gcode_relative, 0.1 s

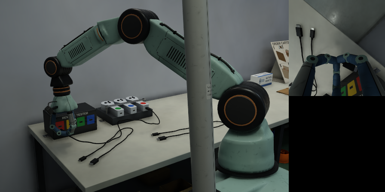R 499 290 55, -15 -2 -99, 98 13 -15, 0, tips 0 -5 133, 7 2 134, -6 2 133. Base. Camera -528 681 525, 78 -56 -29, -58 -82 1

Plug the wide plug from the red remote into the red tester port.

G91 G1 X7.3 Y-2.6 Z-1.2 A0.0 B0.1 C-3.0 S31.6
